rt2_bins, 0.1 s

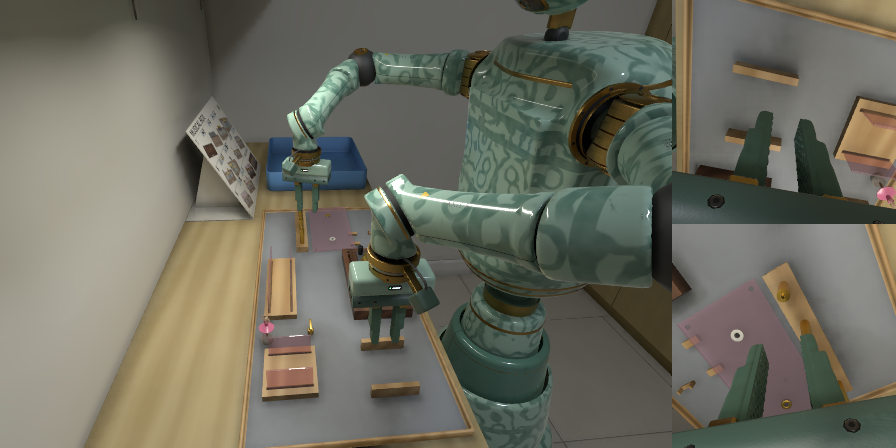R 485 -193 112, -1 0 -100, 96 -28 -1, 28. L 393 277 133, -1 0 -100, 100 -1 -1, 20. Base. Camera 528 704 570, -11 -86 -49, -99 11 3

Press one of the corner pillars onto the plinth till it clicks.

0 132 135 124 129 128 125 190 129 139 128 128 128 128 209 128 128 128
